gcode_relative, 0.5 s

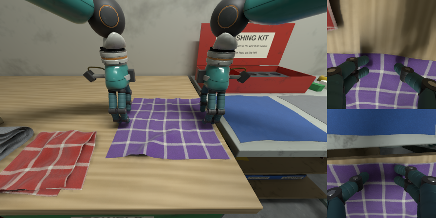R 496 -133 846, 0 0 -100, -100 0 0, 45, tips 0 -32 146, 12 31 147, -12 30 147. L 499 118 847, 0 1 -100, 100 0 0, 45, tips 0 31 145, 12 -30 147, -12 -30 147. Base. Head 0 33. Camera 197 0 1056, 84 0 -54, 0 -100 0

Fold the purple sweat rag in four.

T1 G91 G1 X0.2 Y-0.3 Z-5.0 A0.0 B0.0 C0.0 S45.5
T2 G91 G1 X0.0 Y0.7 Z-5.2 A0.0 B-0.2 C0.0 S44.7
